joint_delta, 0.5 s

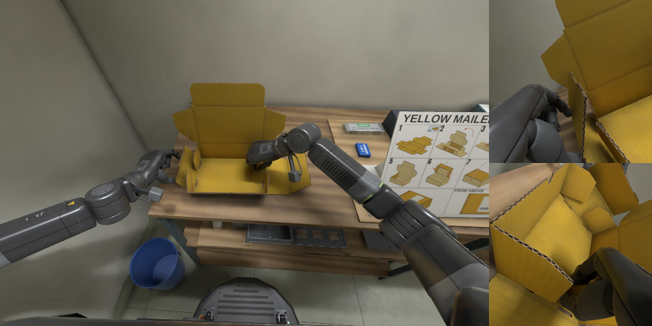R joints 46 24 -52 87 66 -62 -50, 500 -30 839, 26 3 -97, 5 100 4, 0, tips 16 40 124, 19 53 126, 5 51 124, -13 50 120, -27 52 109. L joints 22 68 -52 125 -12 -36 96, 449 227 896, 46 -32 -83, -88 -2 -48, 35, tips 14 -12 124, 15 -81 125, 6 -43 72, -10 -41 64, -22 -39 58. Torso joints 316. Base. Head 2 50. Camera 75 4 1401, 62 2 -79, 3 -100 0

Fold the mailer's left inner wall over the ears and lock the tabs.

R495494491478496504487500t502522491i501486495m500497499r501500500l500500500 L632462445506757357365501t501501500i500500500m500500501r500501501l500500500 B500500500
